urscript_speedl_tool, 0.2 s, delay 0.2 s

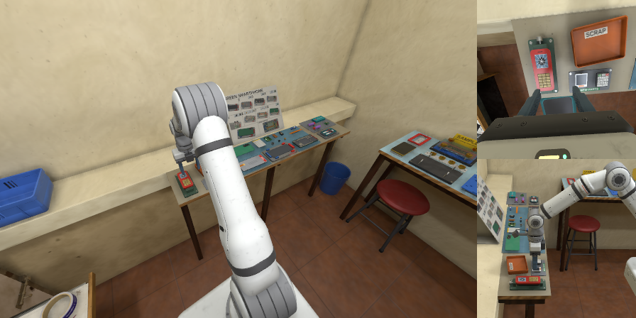R -221 598 623, 1 100 -1, 86 0 50, 63. Camera 712, 0 65 76, 100 0 0

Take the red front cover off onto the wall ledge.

speedl(in_tool([0.017, -0.016, 0.051, 0.00, 0.00, 0.00]), a=5)
rq_move(108)
